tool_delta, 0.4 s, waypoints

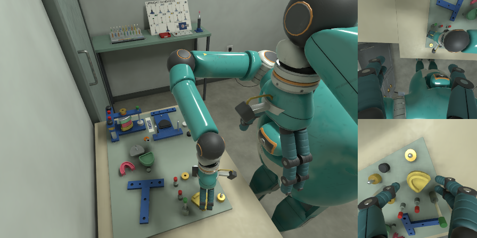R 73 640 351, 0 100 0, -8 0 -100, 73, tips 0 -46 145, 12 44 147, -12 44 147. L 155 302 248, 0 100 0, -30 0 95, 126, tips 0 75 145, 12 -74 147, -12 -74 147. Base. Camera 707, -2 66 75, 100 2 0

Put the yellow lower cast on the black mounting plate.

R495501541500500497501t500501500i500500500m500500500 L500500499 B500500500
